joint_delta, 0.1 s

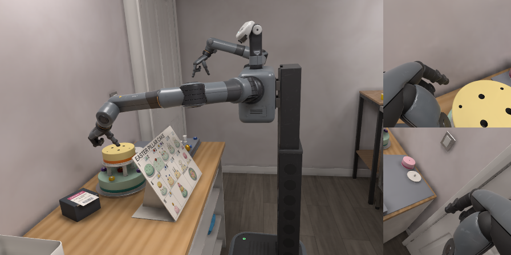R joints 108 121 -91 98 122 -75 -26, 461 -528 435, -1 0 -100, 90 43 -1, 70, tips 17 -13 122, 29 102 125, 6 43 75, -13 40 66. L joints 74 75 -77 67 125 -46 3, 705 392 247, -3 -45 -89, -100 3 2, 70, tips 16 12 122, 29 -104 124, 6 -44 75, -13 -40 67. Torso joints 731. Base. Camera -22 1496 671, 26 -92 -29, -96 -25 -8

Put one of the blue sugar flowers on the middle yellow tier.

R500499499498501500499499t500501500i501503499m500500500r500500500 L510488494508486490523499t500499500i500499500m500500499r500499499 B500500500
